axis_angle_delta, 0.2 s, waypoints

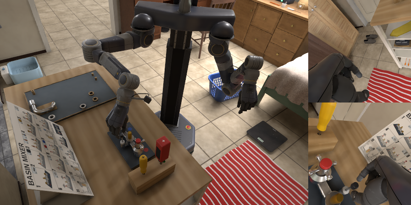R 613 -200 958, 3 1 -100, 96 -28 2, 12, tips 15 28 124, 15 66 125, 7 43 74, -10 40 66, -22 39 59. L 346 350 956, 0 0 -100, -100 0 0, 18, tips 15 -24 125, 15 -69 125, 6 -44 74, -10 -40 66, -22 -39 59. Base. Camera 1145 0 1693, -71 -8 -70, -16 99 4

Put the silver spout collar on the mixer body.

right position: -1.1 -1.4 2.0; rotation: -0.23 0.94 0.24 0.4; gripper: 1.2; thumb: 0.1 0.0 0.0; index: 0.0 0.1 0.0; middle: 0.0 0.0 0.0; ring: 0.0 0.0 0.0; little: 0.0 0.0 0.0
left position: 0.0 -0.1 0.0; rotation: 0.71 0.50 -0.49 0.2; gripper: 1.7; thumb: 0.0 0.0 0.0; index: 0.0 0.1 0.0; middle: 0.0 0.1 0.0; ring: 0.0 0.0 0.0; little: 0.0 0.0 0.0
base: 0.0 0.0 0.0
